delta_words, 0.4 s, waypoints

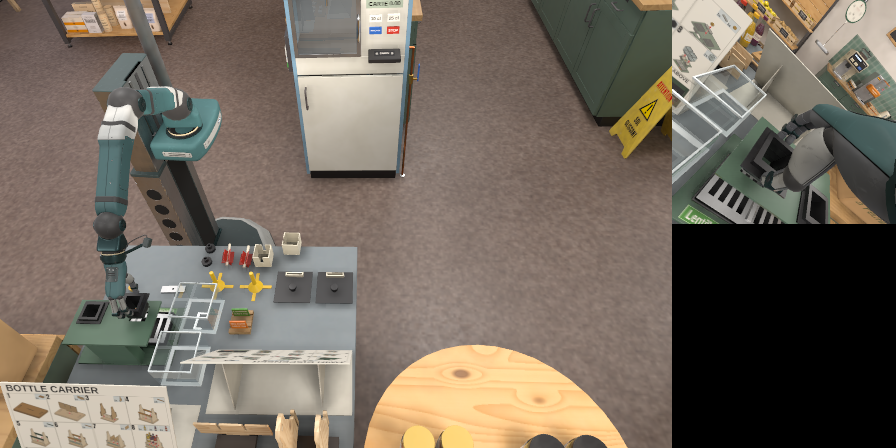R -642 1089 649, 1 100 -2, -5 -2 -100, 55, tips 15 10 124, 24 79 125, 7 82 125. Base. Camera 2067, -4 76 64, 100 5 0

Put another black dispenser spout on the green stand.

R left 1 down 18 near 1 tipleft 1 close 15t501511499i499495500m500494499 B501500500
